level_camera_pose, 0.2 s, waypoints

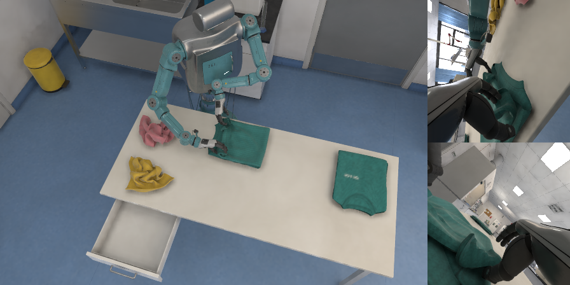R -12 1804 1040, 65 73 -20, 70 -68 -22, 60, tips 15 9 125, 21 84 125, 4 84 125. L 19 1803 1270, 47 87 -15, 30 0 95, 61, tips 15 -9 124, 21 -84 125, 4 -84 125. Base. Camera 2678, -3 85 52, 100 3 0
R497951510565573480570432478060t500500500i500500500m500500500 L505951567547587485530500595061t500500500i500500500m500500500 B500500500

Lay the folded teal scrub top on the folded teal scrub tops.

R495949511561577481573436477060m500500499 L504949568543589486530500595061
